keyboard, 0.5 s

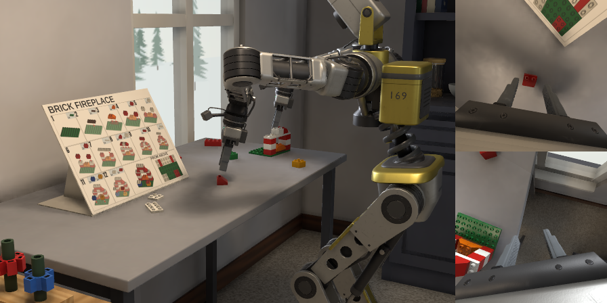R 183 406 2271, -23 97 1, 6 0 100, 50. L -13 420 1692, -24 97 -1, -3 0 100, 50. Base. Camera 479, 0 22 98, 100 0 0

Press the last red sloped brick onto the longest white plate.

L> a1 f7 s1 q1
